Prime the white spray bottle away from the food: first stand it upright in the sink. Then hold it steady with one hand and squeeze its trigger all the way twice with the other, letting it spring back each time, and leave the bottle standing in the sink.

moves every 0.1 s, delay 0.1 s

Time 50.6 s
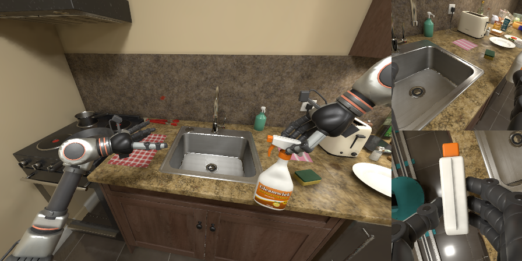C530 R567563336452585521540500592017t500481644i523516647m500516647r477516647e636566275 L464573366589507546546490412126t500576645i523398629m500426647r477398629e388628286

R492500521500504500500 L513510505500498504500t500493500m500507500
R488501531500506500500t500530486i500480491m500482492r500482492 L517513507499498504500t500488500m500512500
R485502538500507500500 L518515508499497505500t500489500m500511500
R483502542501508500500 L521517508499497506500t500490500m500511500
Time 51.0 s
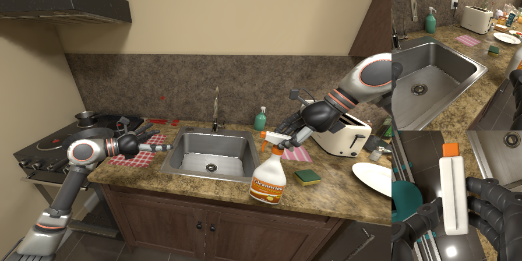C530 R563564347453585524546500589017t500481645i523516647m500516647r477516647e629564282 L470578368587512548549492413114t500567646i523397629m500435647r477397629e389628288

R482502545501509500500 L523517509500497507500t500493500m500511500
R481502546501509500500 L525518510499497507500t500494500m500510500
R481502546501509500500 L527521510499496507500t500494499m500504499
R481502547501509500500 L527521511499496508500t500493499m500503500e517501512
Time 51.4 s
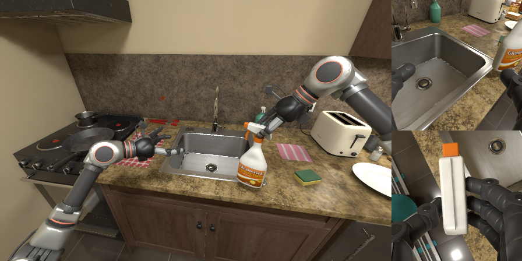C530 R555566367457585529557501582018t500481645i523516647m500516647r477516647e617561293 L480586373583521552554497416094t500559646i523397629m500447647r477397629e394627293

R481502546502509500500 L527520511499496508500t500500501i500501501m500507500r500501501e519501513
R482502546502509500500 L527520510499496508500t500488501i500503503m500525498r500503503e519501513
R482503546501510500500 L527521510499496508500t500499500i500501500m500499500r500501500
R481506546501510500500 L527521511499496508500t500498499i500499499m500493500r500499499
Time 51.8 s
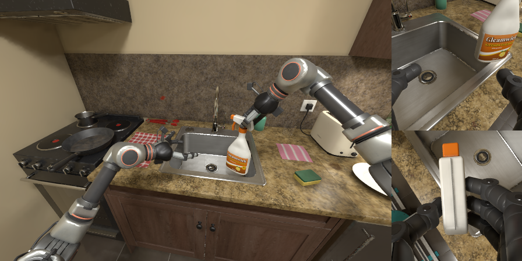C530 R548568388460585534567501574018t500480645i523516647m500516646r477516646e600555303 L492596378576531556559502419073t500553646i523399630m500461646r477399630e402628299

R482511543502509500500 L526521511499497507500i500498498r500498498
R486523535502507500500 L525521512499497506500
R490535525502505500500 L524521513500497505500
R495544513 L524520513500498504500
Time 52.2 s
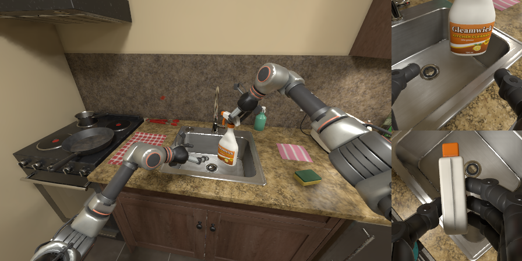C530 R541577406464585539575501566018t500480645i523516646m500516646r477516646e585555308 L504606384570539559562507422086t500553645i523398629m500450647r477398629e412628303

R499547504 L523520513500499503500e522503504
R501546500501501500500 L520519513500499502500e520503503
R501544499 L517517513e517502503
R499539498 L514515512
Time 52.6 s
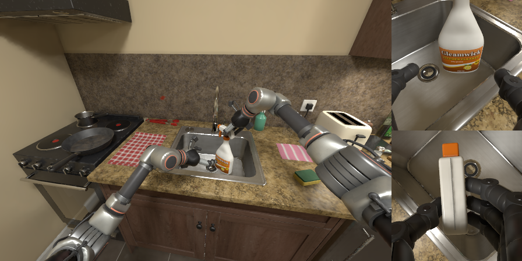C530 R540599408465585540576500565018t500480645i523516646m500516646r477516646e586567307 L513615390568542560563510423086t500553645i523397629m500449647r477397629e420629305

R499534498 L512514510
R500529499 L511512509
R501525499 L510511508
R500520498 L509510507
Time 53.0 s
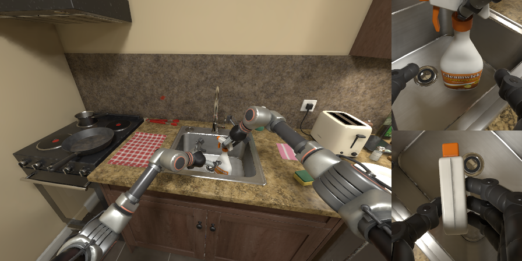C530 R540614408465585540576500565018t500480645i523516646m500516646r477516646e586575306 L519621395568542560563509423086t500553645i523397629m500449647r477397629e425628306

R500514498 L507508506
R500507499 L504504503
hold
hold
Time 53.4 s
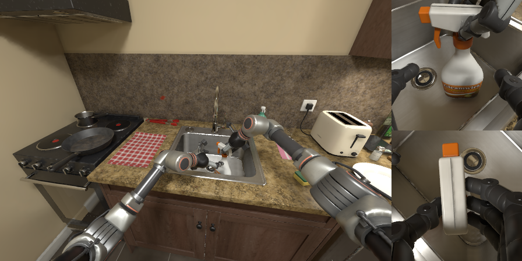C530 R540621408465585540576500565018t500480645i523516646m500516646r477516646e586577306 L522624397568542560563509423086t500553645i523397629m500449647r477397629e427628306

hold
hold
hold
L499499499
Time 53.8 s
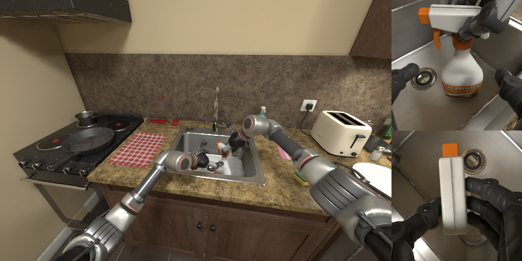C530 R540621408465585540576500565018t500480645i523516646m500516646r477516646e586577306 L522624397568542560563509423086t500553645i523397629m500449647r477397629e427628306

hold
hold
L500499499
hold
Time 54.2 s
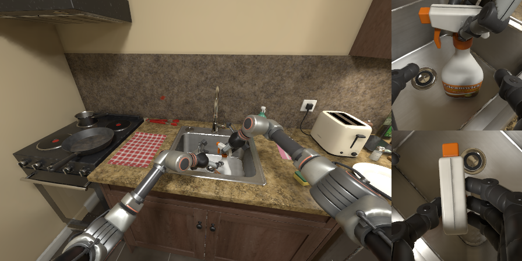C530 R540621408465585540576500565018t500480645i523516646m500516646r477516646e586577306 L522624397568542560563509423086t500553645i523397629m500449647r477397629e427628306

Rt500531484i500482492
R500499499
R500502499
R500503499
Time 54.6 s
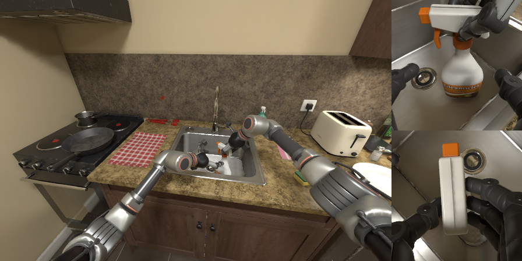C530 R540621408465585540576500565018t500480645i523516646m500516646r477516646e586578306 L522624397568542560563509423086t500553645i523397629m500449647r477397629e427628306

R500503499
R500503499
R500497499
hold
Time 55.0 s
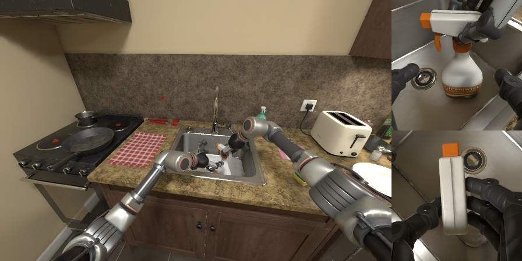C530 R540623408465585540576500565017t500480645i523516646m500516646r477516646e586578306 L522624397568542560563510423086t500553645i523397629m500449647r477397629e427628307

hold
hold
hold
hold
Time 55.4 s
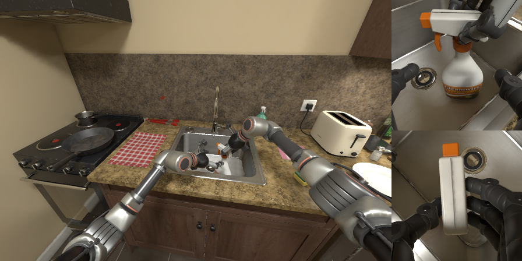C530 R540622408465585540576500565017t500480645i523516646m500516646r477516646e586578306 L522624397568542560563509423086t500553645i523397629m500449647r477397629e427628306

R500498499 L506503506
R500499499 L513507512500501500500
R501501500 L517509516
L518510517
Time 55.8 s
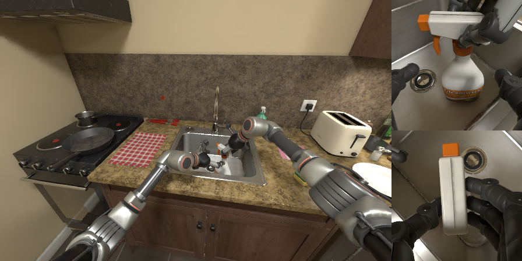C530 R540623408465585540576500565017t500480645i523516646m500516646r477516646e586578306 L525626401568542560562509422086t500553645i523397629m500449647r477397629e432626309

R500501499 L518510516
L516509515500500500500
L513508512
L510507509
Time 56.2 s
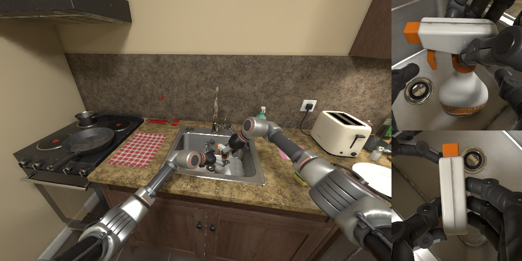C530 R540623408465585540576500565017t500480645i523516646m500516646r477516646e586578306 L533630408569542559562509422086t500553645i523397629m500449647r477397629e439622313

L505503505
hold
hold
hold
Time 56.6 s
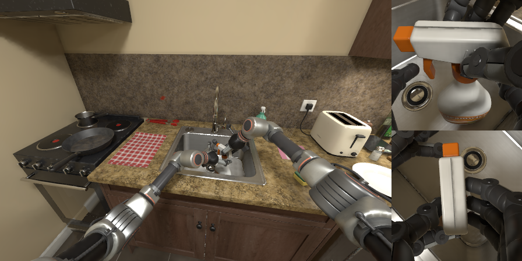C530 R540623408465585540576500565017t500480645i523516646m500516646r477516646e586578306 L535631409568542559562510422086t500553645i523397629m500449647r477397629e441622313

hold
hold
L500501501
hold
L500500501
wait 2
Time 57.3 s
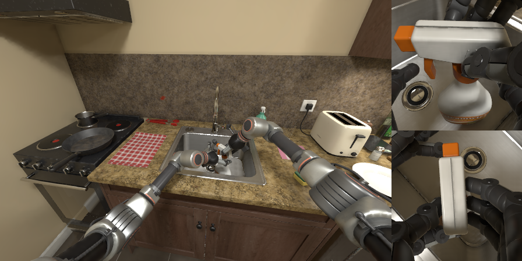C530 R540623408465585540576500565017t500480645i523516646m500516646r477516646e586578306 L535632410568542559562509422085t500552645i523397629m500450647r477397629e441621314

Lt500495500m500503500
Lt500489500m500508500
Lt500487500m500512500
Lm500512500
Lm500512500
Lt500496500m500499500
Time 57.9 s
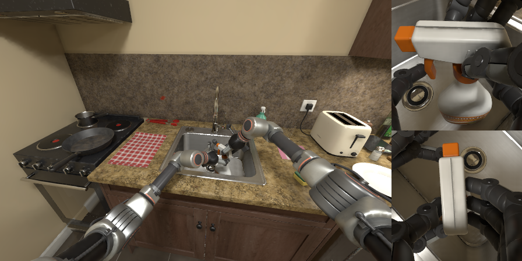C530 R540623408465585540576500565017t500480645i523516646m500516646r477516646e586578306 L535631410568542560562510422063t500541645i523397629m500460647r477397629e441621314

Lt500494500m500499500
Lt500489500
Lt500488500
Lt500498500m500502500
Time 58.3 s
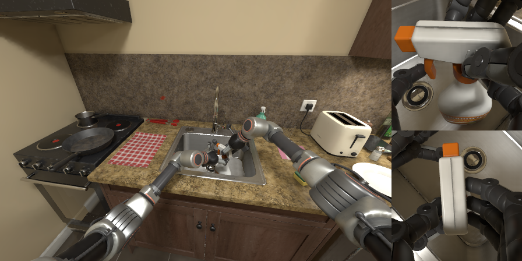C530 R540623408465585540576500565017t500480645i523516646m500516646r477516646e586578306 L535632410568542559562509422059t500535646i523397629m500458647r477397629e441621314

Lt500489497i500503503m500523496r500503503
Lt500477492i500506505m500542487r500506505
Lt500467487m500553478
Lt500467487i500506505m500544481r500506505
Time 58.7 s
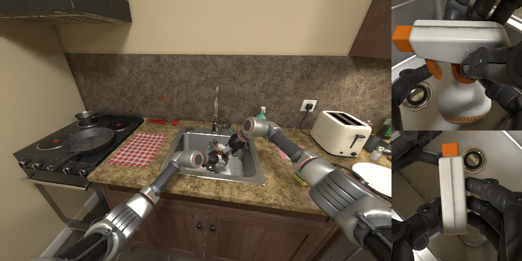C530 R540623408465585540576500565017t500480645i523516646m500516646r477516646e586578306 L535632410569542559562509422043t500532644i523402633m500471645r477402633e441621313

Lt500463485i500506505m500542481r500506505
L498498501501500500500i500507505r500507505
Li500507505m500542480r500507505
L498498501m500543479
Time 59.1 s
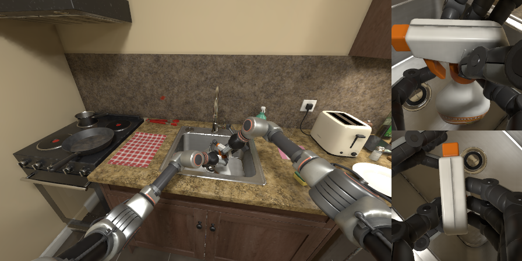C530 R540623408465585540576500565017t500480645i523516646m500516646r477516646e586578306 L535632409569542559562509422042t500530644i523409639m500471645r477409639e441621313

L500500500500500500500i500505503r500505503
hold
hold
Li500503502m500544479r500503502
L500500500500500500500
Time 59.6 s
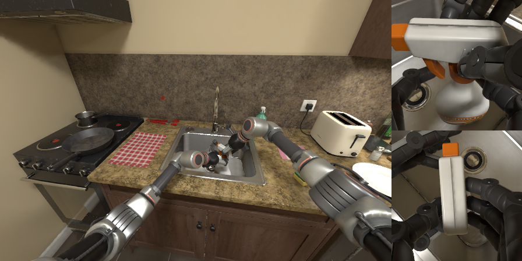C530 R540623408465585540576500565017t500480645i523516646m500516646r477516646e586578306 L536632409569542559562508422041t500529644i523414642m500470645r477414642e441622313

hold
Li500500499r500500499
R500501500
Lt500467487i500500499m500542481r500499499
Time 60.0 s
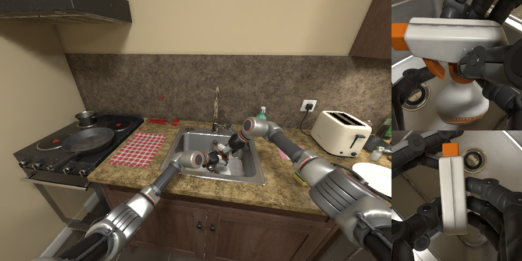C530 R540623408465585540576500565017t500480645i523516646m500516646r477516646e586578306 L536632409569542559562508422041t500529644i523417643m500470645r477417643e441621313

Lt500484496i500499500m500522494r500499500
Lt500501500i500501501m500501500r500501501
Li500501501m500499500r500501501
Lt500501500i500501501
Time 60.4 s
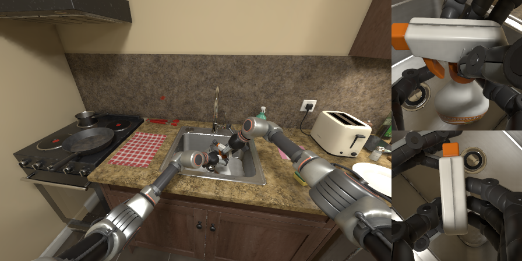C530 R540623408465585540576500565017t500481645i523516646m500516646r477516646e586578306 L536632409569542559562508422052t500533645i523416643m500463646r477416643e441621313

Lt500500499m500504499
Lt500501499m500505499
Lt500508500i500492495m500500499r500492495
Lt500516500i500491494m500494500r500487491
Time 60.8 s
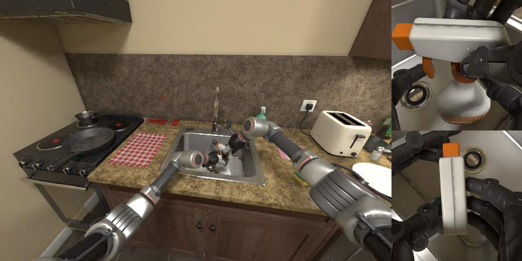C530 R540623408465585540576500565017t500481645i523516646m500516646r477516646e586578306 L535632410569542559562509422059t500536644i523415642m500458646r477415642e441621314

Lt500518500i500485489m500491500r500487490
Lt500511500m500491501r500489491
Lt500504500i500492493m500496500r500492494
Li500495495m500501500
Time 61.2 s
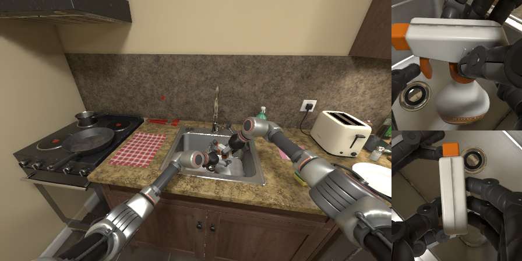C530 R540623408465585540576500565017t500481645i523516646m500516646r477516646e586578306 L536632409569542559562508422083t500550645i523401632m500450646r477400631e441622313

hold
Li500497498r500499499
hold
hold
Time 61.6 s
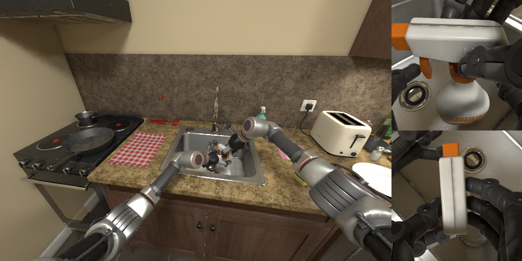C530 R540623408465585540576500565017t500481645i523516646m500516646r477516646e586578306 L536632409569542559562508422080t500550645i523397629m500452646r477398629e441621313

Lt500497500m500504500
Rt500531483m500483493r500483493 Lt500491500m500510500
Lt500489500m500513500
Lt500490500m500513500
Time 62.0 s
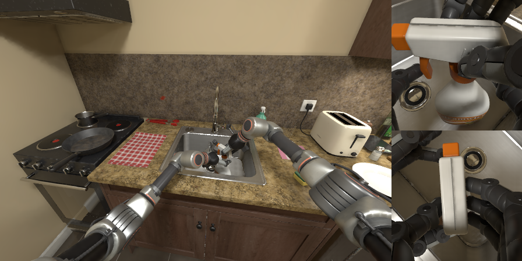C530 R540623408465585540576500565017t500481645i523516646m500516646r477516646e586578306 L536632409569542559562508422069t500544645i523397629m500457646r477397629e441621313

Lt500492500m500499500
Lt500490500
Lt500489500
Lt500489500
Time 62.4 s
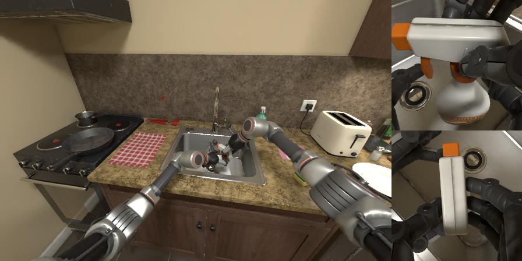C530 R540623408465585540576500565017t500481645i523516646m500516646r477516646e586578306 L536632409569542559562508422060t500534645i523397629m500456646r477397629e441621313

Lt500495499i500501501m500515499r500502502
Lt500484495i500504503m500536492r500506505
Lt500473489i500507506m500553481
Lt500471488i500506505r500506505
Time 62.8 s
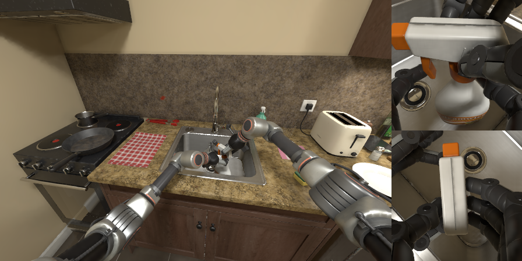C530 R540623408465585540576500565017t500481645i523516646m500516646r477516646e586578306 L536633409569543558561508422041t500529644i523401632m500470645r477402633e441621313

Lt500464485i500506505m500542481r500506505
Li500506505r500506505
Li500507505m500542481r500507505
Lt500467485m500543480
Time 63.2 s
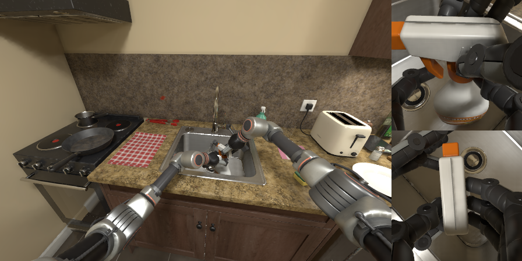C530 R540623408465585540576500565017t500481645i523516646m500516646r477516646e586578306 L536633409569543558561508421038t500526644i523408638m500470645r477408638e441622313

hold
Lt500476491m500533488
Lt500493498i500499499m500510498r500499499
Lt500501500m500499500r500498499
Lt500501500i500498499m500499500
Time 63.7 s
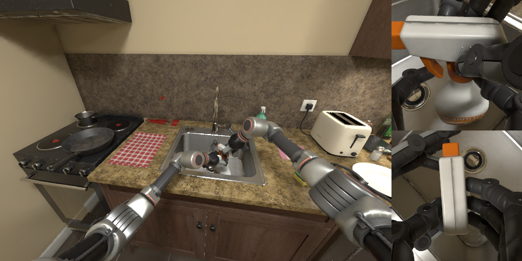C530 R540623408465585540576500565017t500481645i523516646m500516646r477516646e586578306 L536633409569543559561508422045t500529644i523410639m500466646r477410639e441622313

Lt500500499m500501500
Lt500499499m500505499
Lt500505499i500498498m500503499r500498498
Lt500513500i500495496m500497500r500495496
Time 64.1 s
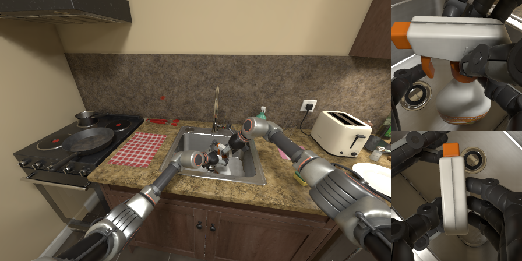C530 R540623408465585540576500565017t500481645i523516646m500516646r477516646e586578306 L536632409569542559562509422057t500533644i523409638m500458646r477409639e441621313

Lt500520500m500491500
Lt500517500i500494495m500490500
Lt500509500i500489491m500491500r500490492
Lt500502500i500491492m500499500r500489491
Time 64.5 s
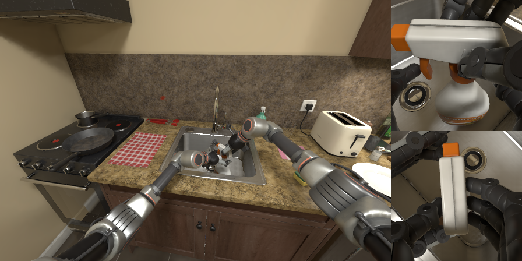C530 R540623408465585540576500565017t500481645i523516646m500516646r477516646e586578306 L536632409569542559562508422083t500550644i523406636m500449646r477407637e441621313

Lm500503500r500491492
Li500496496r500496497
Lr500497497
hold
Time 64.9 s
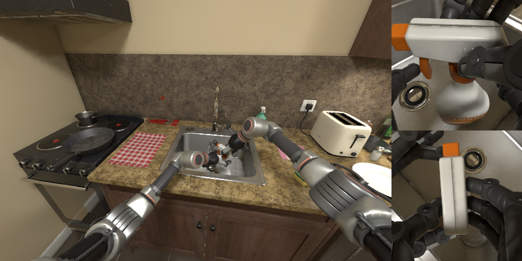C530 R540623408465585540576500565017t500481645i523516646m500516646r477516646e586578306 L536632409569542559562508422081t500550644i523398629m500451646r477400631e441621313

Lr500498498
R500503500t500523490i500487495m500488496r500488496 L498499499t500504500m500496500
R500502500t500507498i500496499m500496499r500496499 L492495495501500500500t500509500m500491500
R500501500t500499500i500501500m500501500r500501500 L485490490t500514500m500486500
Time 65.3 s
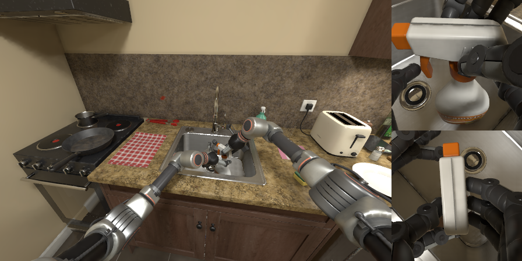C530 R540623409465585541576500565018t500480645i523517647m500517647r477517647e586578306 L534631408569542559562509422087t500553645i523398629m500448647r477398629e439622313

R500500500t500499500i500501500m500501500r500501500 L479486484
Rt500498500i500502500m500502500r500502500 L475483479500500500500t500508500
Rt500498500i500502500m500502500r500502500 L470478474
Rt500494500i500507500m500507500r500507500 L468472472e469506489
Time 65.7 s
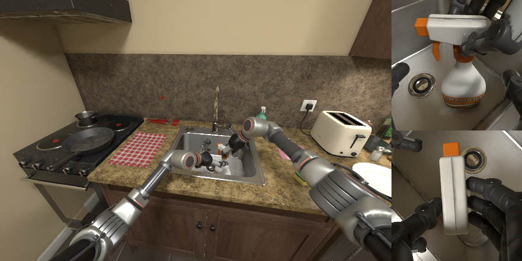C530 R540623408465585540576500565023t500478645i523519647m500519647r477519647e586578306 L523624399568542560562510422108t500563645i523398629m500438647r477398629e427626309

Rt500488500i500512500m500512500r500512500 L471467474e473502493
R500499500t500484500i500516500m500516500r500516500 L474464477e476497498
Rt500481500i500518500m500518500r500518500 L478465481
R501498499t500481500i500519500m500519500r500519500 L482467484
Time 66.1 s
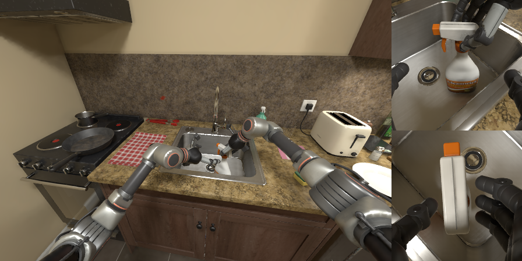C530 R540622408465585540576500565052t500464645i523534647m500534647r477534647e586578306 L511609389568542560562510422109t500565645i523398629m500438647r477398629e416626307

R503493497t500480500i500519500m500519500r500519500 L485470486
R506486494t500487499 L488474488
R509479490m500507499 L490478491
R512474486 L492483493e496495503
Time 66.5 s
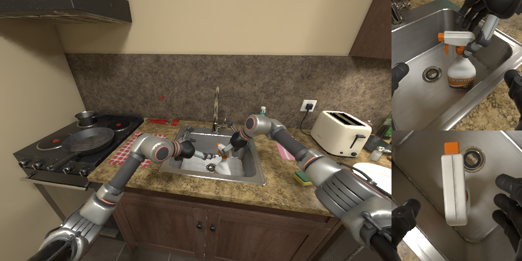C530 R542617406466585541576500565087t500447645i523552647m500552647r477552647e592577305 L506597384569542560562509422109t500565645i523398629m500438647r477398629e411622309

R519470483 L495491496
R525470479t500499500
R529475477
R531480478
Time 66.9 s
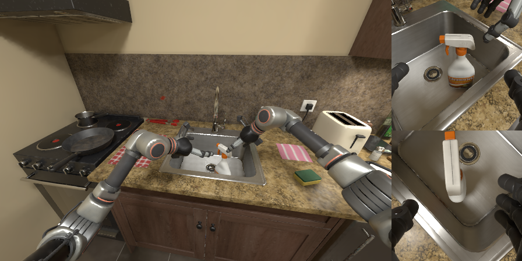C530 R552605397466585541576499565089t500446645i523553647m500553646r477553647e606574299 L504595383569542559562509422109t500565645i523398629m500438647r477398629e411621309

R530483480
R527485481
R523487483
R520489486
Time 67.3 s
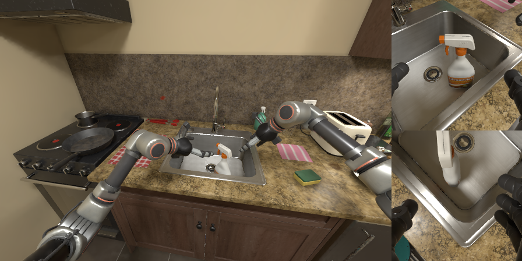C530 R564598388466584541576500565089t500445645i523553647m500553646r477553647e617573292 L504595383569542559562509422109t500565645i523398629m500438647r477398629e411621309

R517491489
R513494491
R507497495
R502499499
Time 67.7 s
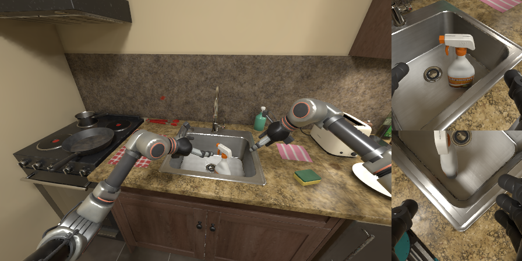C530 R570595384465585541576500565089t500445645i523553647m500553646r477553647e622572289 L504595383569542559562509422109t500565645i523398629m500438647r477398629e411621309

hold
hold
hold
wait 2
R500501501
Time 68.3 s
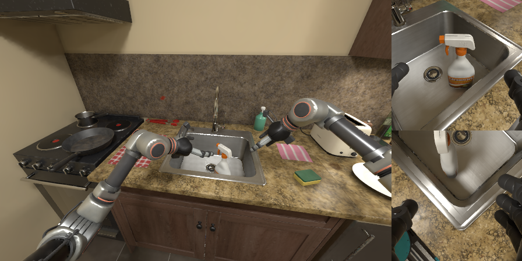C530 R570595384465585540576500565089t500445645i523553647m500553646r477553647e622572289 L504595383569542559562509422109t500565645i523398629m500438647r477398629e411621309

hold
hold
hold
hold
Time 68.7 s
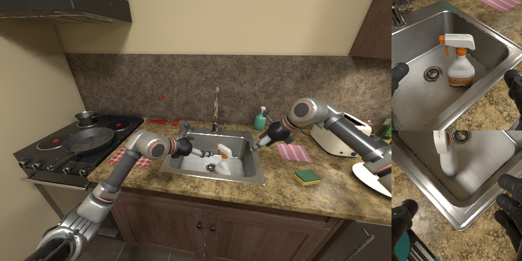C530 R570595385465585540576500565089t500445645i523553647m500553646r477553647e622572289 L504595383569542559562509422109t500565645i523398629m500438647r477398629e411621309

hold
hold
hold
hold
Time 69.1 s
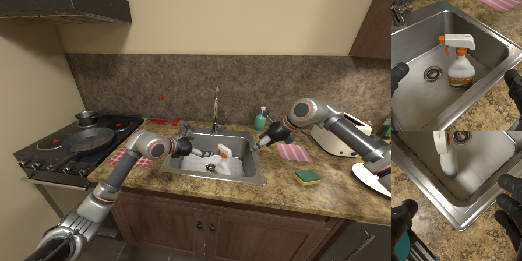C530 R570595385465585540576500565089t500445645i523553647m500553646r477553647e622572289 L504595383569542559562509422109t500565645i523398629m500438647r477398629e411621309

hold
hold
hold
hold
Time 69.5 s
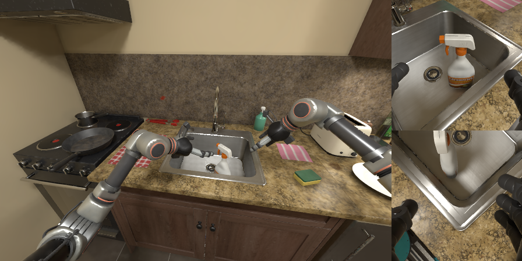C530 R570595385465585540576500565089t500445645i523553647m500553646r477553647e622572289 L504595383569542559562509422109t500565645i523398629m500438647r477398629e411621309

done
